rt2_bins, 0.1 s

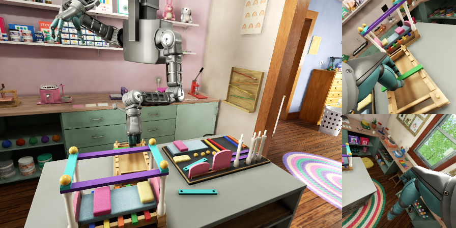R 544 49 517, 0 0 -100, 100 0 0, 96, tips 15 -12 123, 21 106 124, 4 106 125, -13 107 122. L 504 383 85, 1 -1 -100, -63 -77 0, 3, tips 15 -33 123, 16 -59 124, 6 -44 65, -10 -42 57. Base. Camera 1006 909 507, -79 -51 -34, -56 82 6

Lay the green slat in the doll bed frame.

0 128 128 128 128 128 128 0 128 128 128 128 128 128 128 128 128 128 128 128 128 128 126 128 128 128 255 128 128 128 128 128 128 128 128 128 128 128 128 128 128 128
